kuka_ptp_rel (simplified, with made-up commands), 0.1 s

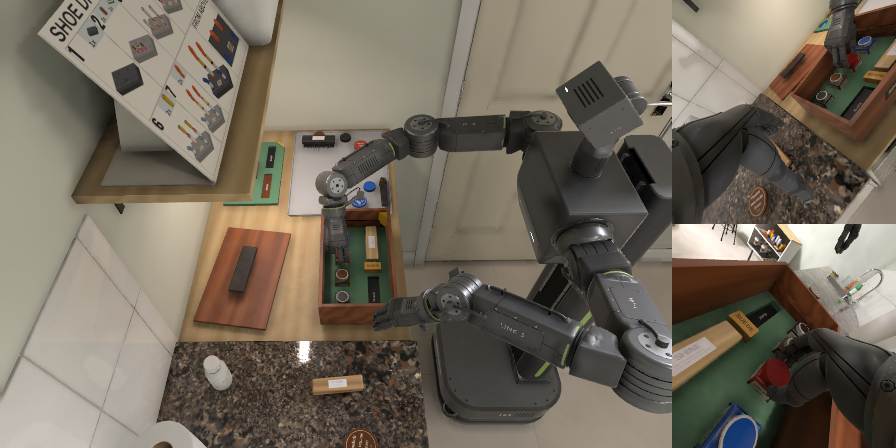R joints 84 12 -89 50 120 -68 -68, 601 6 59, 1 1 -100, -13 99 0, 33, tips 12 17 104, 19 64 105, 5 62 105, -8 34 48, -18 34 44. L joints -15 118 17 124 91 -43 36, 468 285 191, 0 0 -100, -97 25 0, 81, tips 13 10 103, 18 -89 104, 3 -90 105, -11 -90 102, -24 -88 86. Torso joints 733. Base. Camera 576 732 1088, 3 -63 -78, -100 -1 -3

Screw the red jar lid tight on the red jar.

R: PTP_REL {A1 -0.02, A2 0.08, A3 0.00, A4 0.12, A5 -0.02, A6 0.02, A7 0.03}
R: GRIP(18.3)
R: SET_thumb({thumb_x -0.5, thumb_y -1.8, thumb_z 0.6})
R: SET_ring({ring_x -0.9, ring_y 0.9, ring_z -0.8})
